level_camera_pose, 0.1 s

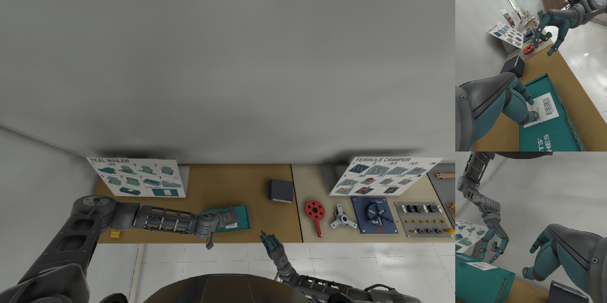R 164 812 -111, -51 42 75, -5 -89 46, 22, tips 14 21 124, 15 73 125, 6 43 74, -10 40 66. L 12 847 -38, 1 100 0, -96 1 -27, 8, tips 15 -30 124, 15 -64 126, 6 -43 74, -10 -40 66. Base. Head 0 69. Camera 1696, 0 93 36, 100 0 0
R541703222449542575495411546022t500500500i500500500m500500500r500500500 L503712240501600500404501473008t500500500i500500500m500500500r500500500 B500500500 E500500

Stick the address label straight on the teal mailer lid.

R541703222449542575495411546021r500501499 L504712234501600500404501473008i500501499
